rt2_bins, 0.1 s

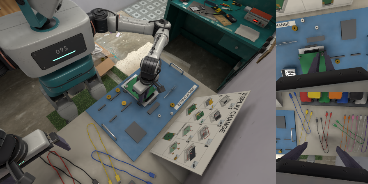R 460 -241 1059, 0 0 -100, 0 -100 0, 128. L 433 220 926, 1 0 -100, 12 -99 0, 19. Base. Camera 661 -81 1598, -35 39 -85, 65 76 8

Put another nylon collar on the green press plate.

0 128 128 128 128 128 128 0 137 129 129 128 128 128 204 128 128 128
